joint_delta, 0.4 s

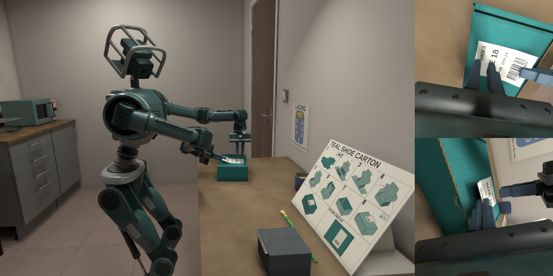R joints 70 -7 -114 98 1 -98 27, 435 115 96, 93 10 -36, 36 -4 93, 0. L joints 72 23 -73 80 72 -97 -41, 524 108 117, 0 0 -100, -100 8 0, 14. Torso joints 407. Base. Camera 381 -1208 507, -2 98 -22, 100 1 -3

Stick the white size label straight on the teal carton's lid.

R500500500500500500500501 L487499495494490515496500 B500500500
